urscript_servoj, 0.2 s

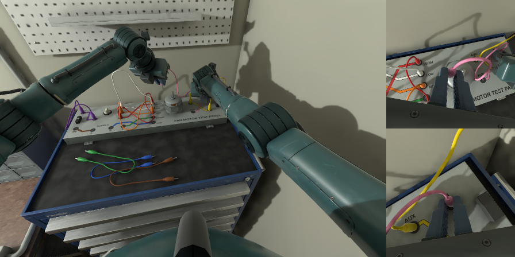R joints 75 -15 -29 13 1 -55 38, 749 -57 1016, 62 -10 -78, -15 -99 1, 10. L joints 79 25 -65 75 56 -72 31, 673 117 1138, 60 -16 -78, -26 -97 0, 10. Torso joints 493. Base. Head 0 43. Camera 109 -1 1426, 73 0 -68, 0 -100 0
servoj([1.3090, -0.2681, -0.5129, 0.2275, 0.0254, -0.9586, 0.6618]) # right
rq_move(231) # right
servoj([1.3763, 0.4428, -1.1430, 1.3139, 0.9687, -1.2653, 0.5407]) # left
rq_move(231) # left
set_torso([0.493])
set_base([0.000, 0.000, 0.0000])
set_head([-0.0010, 0.7521])

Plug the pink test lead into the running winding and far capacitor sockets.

servoj([1.2298, -0.2246, -0.5175, 0.4041, 0.0249, -1.0364, 0.6502]) # right
rq_move(255) # right
servoj([1.3779, 0.4437, -1.1419, 1.3150, 0.9699, -1.2669, 0.5404]) # left
rq_move(255) # left
set_base([0.000, 0.000, 0.0001])
